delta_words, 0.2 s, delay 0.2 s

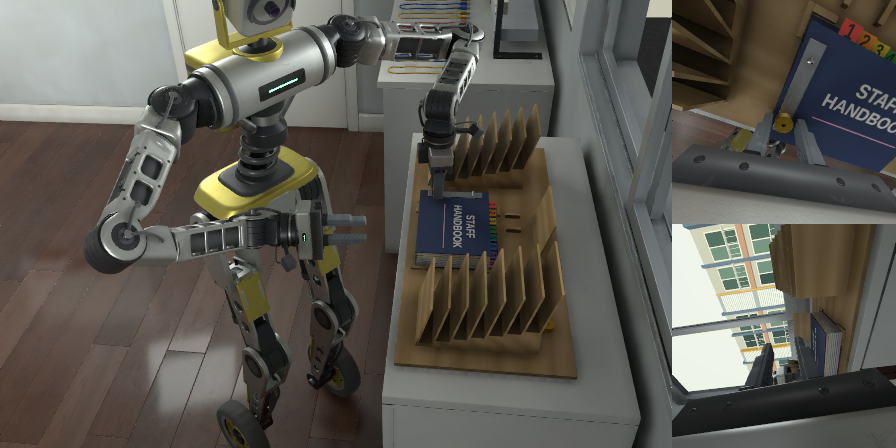R 1 873 1086, 100 1 -4, -1 100 -9, 30. L 177 945 1312, 0 100 0, 1 0 -100, 31. Base. Camera 1894, -3 62 78, 100 5 0

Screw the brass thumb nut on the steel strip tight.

R right 0 tipaway 0 L left 1 ccw 49 B500500500
